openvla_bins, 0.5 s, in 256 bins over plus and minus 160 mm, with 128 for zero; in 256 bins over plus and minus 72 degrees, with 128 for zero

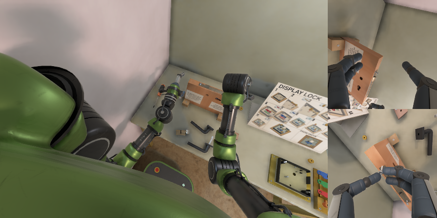R 358 -83 710, 16 23 96, -81 59 -1, 6, tips 0 -11 129, 12 9 131, -12 13 131. L 102 -140 755, 45 -49 75, -3 -85 -53, 90, tips 0 54 146, 12 -53 147, -12 -52 147. Base. Camera 825, 0 -48 -88

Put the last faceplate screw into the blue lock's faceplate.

127 130 141 128 127 128 9 128 128 128 128 128 128 128 128 128 128 128 128 128 128 128 182 128 128 128 128 128 128 128 128 128 128 128 128
